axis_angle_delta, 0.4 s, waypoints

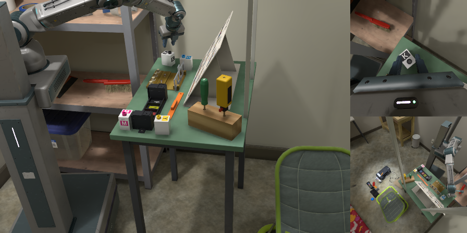R 408 -549 110, 47 23 -86, 45 -89 1, 34. Base. Camera -1382 -698 856, 84 7 -54, 4 -100 -6

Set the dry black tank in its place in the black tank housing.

position: 0.1 -0.1 -1.3; rotation: -0.03 0.24 0.97 5.3
base: 0.0 0.0 0.0
